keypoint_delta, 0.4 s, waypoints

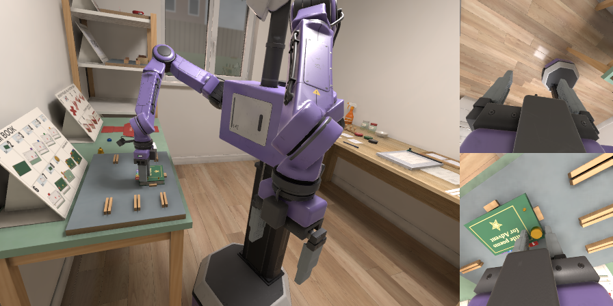R -292 473 827, 1 100 0, 8 0 -100, 36. L 114 298 305, 0 100 0, -62 0 78, 94. Base. Camera 1294, 4 38 92, 99 -10 0

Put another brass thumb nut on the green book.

R501491501495501499503501500 L500500500 B500500500
